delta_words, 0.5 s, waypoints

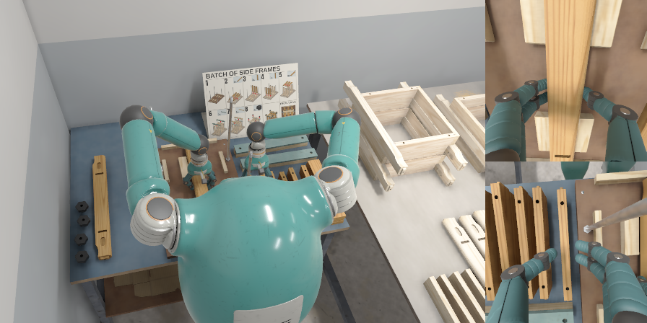R 135 1252 942, 7 95 -30, -97 0 -24, 27, tips 0 -22 145, 12 22 147, -12 22 147. L -79 1308 982, 1 100 0, -97 1 -25, 44, tips 0 31 145, 12 -30 146, -12 -30 146. Base. Camera 1360, 5 76 65, 100 -7 0

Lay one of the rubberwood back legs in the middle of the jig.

R right 0 open 1t500500500i500500499m500500499 L down 5 tipaway 0 close 15t500476492i500519495m500519495 B500500500
